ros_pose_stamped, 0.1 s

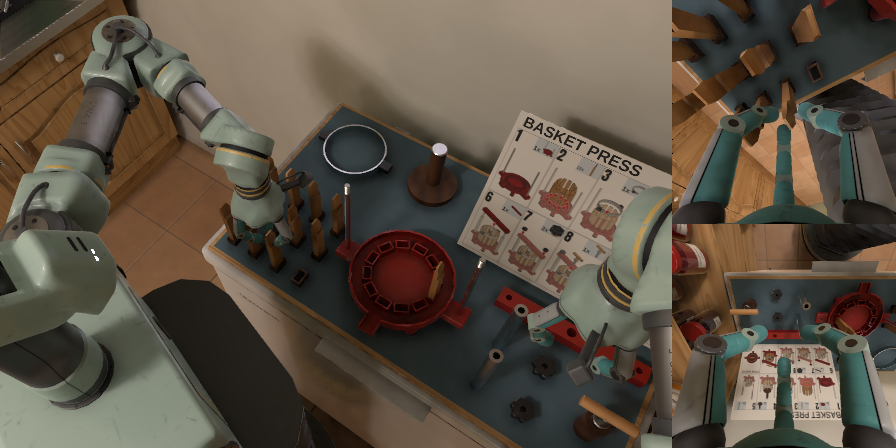R 488 -285 363, 0 0 -100, 23 97 0, 44, tips 0 -30 146, 26 15 146, -26 15 147. L 340 204 133, 0 -1 -100, 29 -96 1, 23, tips 0 27 146, 13 -8 147, -13 -8 147. Base. Camera 141 -289 990, 31 42 -85, 78 -63 -3
right_pose: {position: {x: 0.4878, y: -0.2853, z: 0.3629}, orientation: {x: 0.118, y: 0.993, z: 0.000, w: 0.000}}
right_gripper: {position: 0.0441}
right_thumb: {thumb_x: 0.0000, thumb_y: -0.0303, thumb_z: 0.1462}
right_index: {index_x: 0.0258, index_y: 0.0146, index_z: 0.1463}
right_middle: {middle_x: -0.0261, middle_y: 0.0152, middle_z: 0.1468}
left_pose: {position: {x: 0.3404, y: 0.2041, z: 0.1330}, orientation: {x: 0.989, y: 0.147, z: -0.001, w: 0.003}}
left_gripper: {position: 0.0226}
left_thumb: {thumb_x: 0.0000, thumb_y: 0.0269, thumb_z: 0.1465}
left_index: {index_x: 0.0131, index_y: -0.0079, index_z: 0.1470}
left_middle: {middle_x: -0.0135, middle_y: -0.0079, middle_z: 0.1471}
base: {forward: 0.0000, left: 0.0000, turn_left: 0.000}

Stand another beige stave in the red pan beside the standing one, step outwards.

right_thumb: {thumb_x: 0.0000, thumb_y: -0.0295, thumb_z: 0.1457}
right_index: {index_x: 0.0255, index_y: 0.0154, index_z: 0.1460}
right_middle: {middle_x: -0.0263, middle_y: 0.0148, middle_z: 0.1461}
left_pose: {position: {x: 0.3403, y: 0.2041, z: 0.1241}, orientation: {x: 0.989, y: 0.147, z: 0.001, w: 0.002}}
left_gripper: {position: 0.0230}
left_thumb: {thumb_x: 0.0000, thumb_y: 0.0273, thumb_z: 0.1467}
left_index: {index_x: 0.0137, index_y: -0.0086, index_z: 0.1470}
left_middle: {middle_x: -0.0140, middle_y: -0.0084, middle_z: 0.1471}
base: {forward: 0.0000, left: -0.0001, turn_left: 0.000}
